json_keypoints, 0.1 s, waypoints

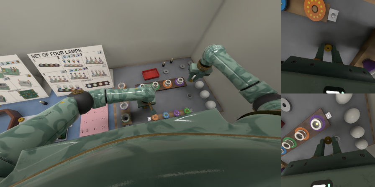R 393 -425 110, 0 1 -100, -34 -94 -1, 24. L 305 -90 3, 0 1 -100, 0 100 1, 24. Base. Camera 101 -13 629, 44 -9 -89, -21 -98 0
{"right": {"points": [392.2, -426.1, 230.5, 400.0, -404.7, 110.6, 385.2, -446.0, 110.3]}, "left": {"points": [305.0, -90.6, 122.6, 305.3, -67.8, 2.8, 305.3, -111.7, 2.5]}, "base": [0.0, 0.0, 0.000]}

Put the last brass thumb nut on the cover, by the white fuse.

{"right": {"points": [391.8, -424.7, 230.8, 398.5, -409.0, 110.9, 387.4, -439.9, 110.7]}, "left": {"points": [305.5, -92.1, 122.7, 305.2, -74.1, 3.0, 305.2, -106.7, 2.5]}, "base": [0.1, 0.3, 0.000]}
